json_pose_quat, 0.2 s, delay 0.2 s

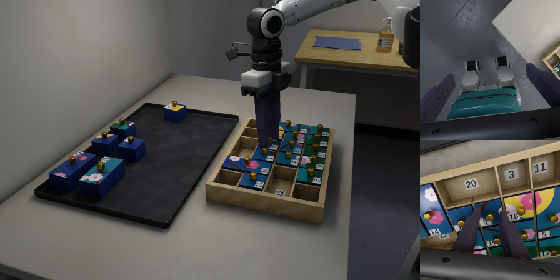R 142 -508 66, -2 12 -99, -97 -24 -1, 32. L 301 -53 362, 0 0 -100, 0 -100 0, 128. Base. Camera 698 57 484, -50 -72 -48, -82 57 -1
{"right": {"position": [0.142, -0.508, 0.066], "rotation": [0.039, -0.786, 0.615, 0.045], "gripper": 0.032}, "left": {"position": [0.301, -0.053, 0.362], "rotation": [0.001, 1.000, 0.001, 0.000], "gripper": 0.128}, "base": [0.000, 0.000, 0.000]}

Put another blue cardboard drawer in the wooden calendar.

{"right": {"position": [0.158, -0.520, 0.107], "rotation": [0.038, -0.786, 0.615, 0.043], "gripper": 0.045}}
